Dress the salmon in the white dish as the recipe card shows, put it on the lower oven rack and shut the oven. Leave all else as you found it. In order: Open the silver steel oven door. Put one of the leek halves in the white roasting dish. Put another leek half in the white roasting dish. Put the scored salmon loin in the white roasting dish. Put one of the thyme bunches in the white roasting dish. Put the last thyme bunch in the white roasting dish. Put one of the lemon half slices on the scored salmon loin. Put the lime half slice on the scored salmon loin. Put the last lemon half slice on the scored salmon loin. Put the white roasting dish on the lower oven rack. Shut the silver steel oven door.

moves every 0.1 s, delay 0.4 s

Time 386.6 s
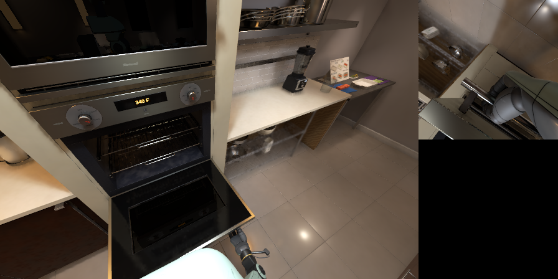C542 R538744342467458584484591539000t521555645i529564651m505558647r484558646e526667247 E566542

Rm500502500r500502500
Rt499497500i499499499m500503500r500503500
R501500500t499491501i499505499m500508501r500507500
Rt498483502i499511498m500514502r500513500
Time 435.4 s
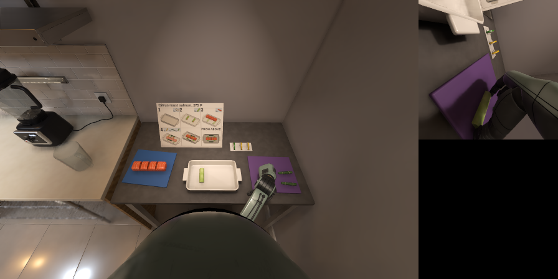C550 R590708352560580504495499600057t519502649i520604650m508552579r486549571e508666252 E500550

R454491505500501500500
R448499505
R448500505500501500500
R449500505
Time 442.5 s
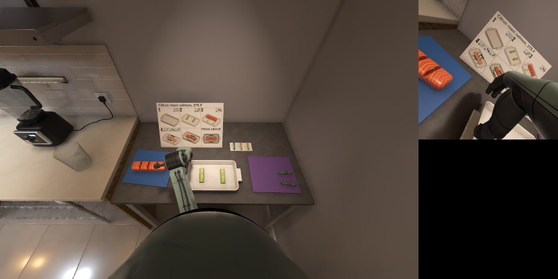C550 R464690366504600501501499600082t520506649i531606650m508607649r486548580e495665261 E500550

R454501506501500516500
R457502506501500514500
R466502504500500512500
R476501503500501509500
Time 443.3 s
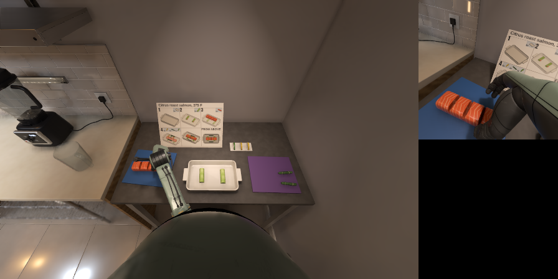C550 R422691371461592500500500600082t520506649i531606650m508607649r486548580e489662268 E500550

hold
R495509500t500504500i500497500m501496500
R489519500t500503500i500499500m500499500r500500499
R486524500t500507500i500497500m500497500r500500497
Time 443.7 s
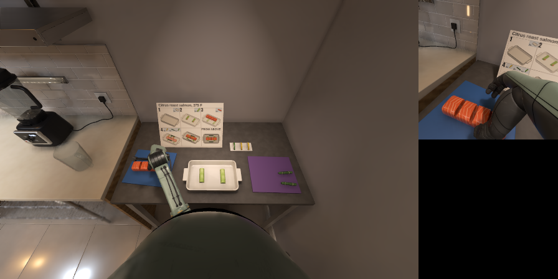C550 R419691372457590500501500600082t520506649i531606650m508607649r486548580e488662268 E500550

R487525500t500501500i500498500m500498500r501500500
R489523499t500503500
R492517500500500500500t500499500r500500502
R496509500t500499500
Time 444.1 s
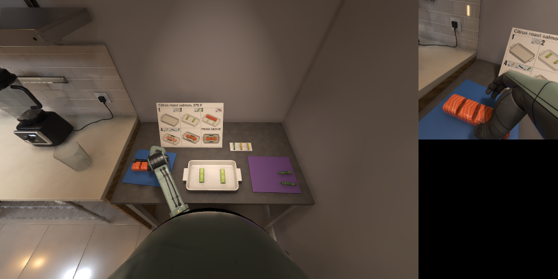C550 R416695372457590500501500600078t520508649i531605650m508605649r486549580e487662268 E500550

hold
hold
hold
Rt500504500i500497500m500497500
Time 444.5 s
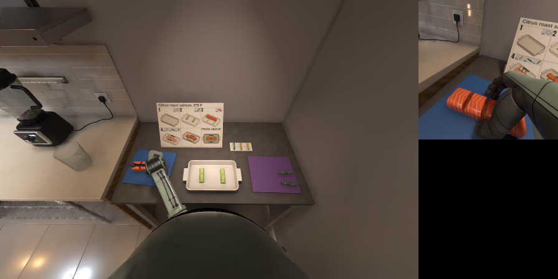C550 R412705371458591500501500600073t520511649i531603650m508603649r487548580e486662269 E500550

Rt500505500i500495500m500495500
Ri500495500
Rt500505500i500495500m500495500
Ri500495500m500495500
Rt500504500i500495500m500495500
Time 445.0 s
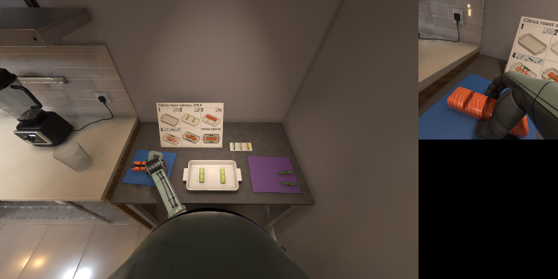C550 R411706371457590500501500600071t520512649i531601650m508602650r487549580e486662269 E500550

Rt500504500i500495500m500495500
Ri500495500m500495500
Rt500504500i500495500m500495500
Rt500502500i500499500m500499500
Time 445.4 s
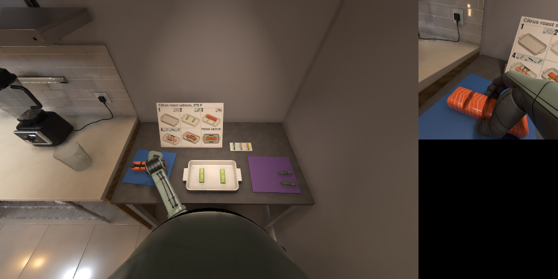C550 R411706371457591500501500600059t520517649i531595650m508595650r487549580e486662269 E500550

Rt500509499i499496499m500497499r500500497
Rt501516497i499493498m500494498r500500496
Rt501518497i499492499m500493498
Rt501518497i499490499m500491498r500500496
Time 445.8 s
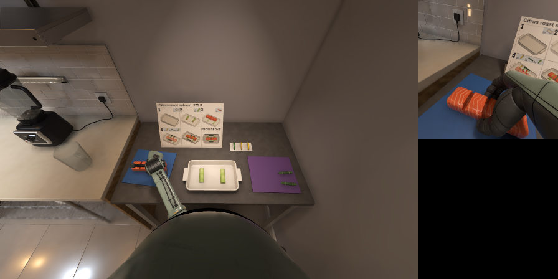C550 R411706372457590500501500600053t520519649i531591650m508591650r487549580e486662269 E500550

hold
Rt501517497m500491498r500500497
Rr500501497
R500493500
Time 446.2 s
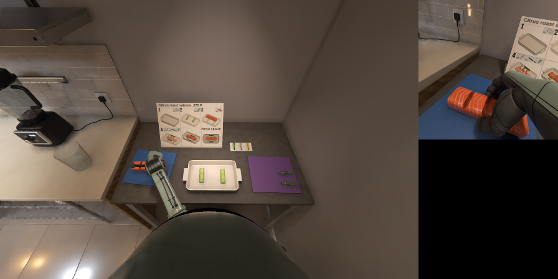C550 R411706371458591500501500600049t520522648i530590650m508590649r487549576e486662269 E500550

R500482500r500501497
R504468500
R512458498m499492498r500501497
R525463496
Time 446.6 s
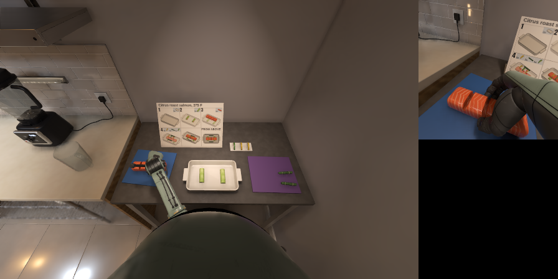C550 R411706371458591500501500600048t520522648i530589650m508589649r486549572e486662269 E500550

R541480494
R551494492r500501499
R553498492
R553499491
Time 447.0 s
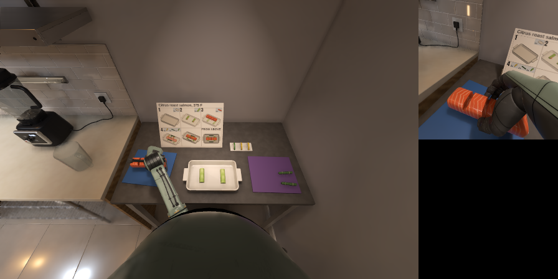C550 R415692371457590501501500600048t519522648i530589650m508589649r486550569e487662269 E500550

R553499491
R553499492
R553500492
R553500492
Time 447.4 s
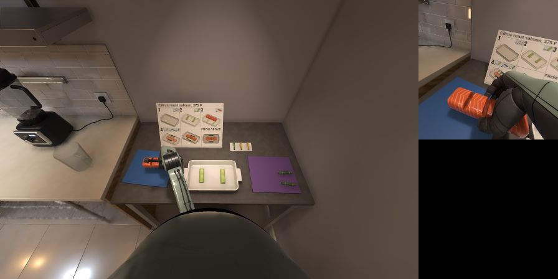C550 R437689368457590500501500600048t519522648i530589650m508589649r486551568e494664262 E500550

R553499492
R553499492
R553500492
R553500492
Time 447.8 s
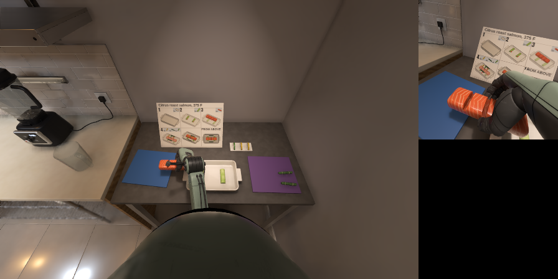C550 R460689364457590501501500600048t519522648i530589650m508589649r486552568e500666253 E500550

R553499492
R551502492
R547507493
R535513495
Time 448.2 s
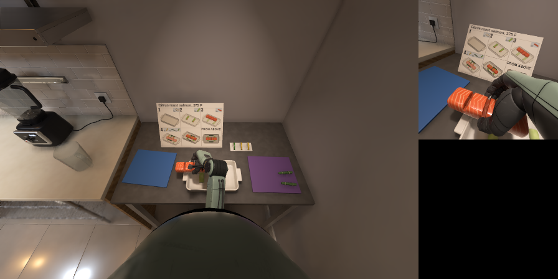C550 R483689360457590500501500600048t519522648i530589650m508589649r486552568e502666249 E500550

R517519498
R503517499500501499500
hold
R500500500
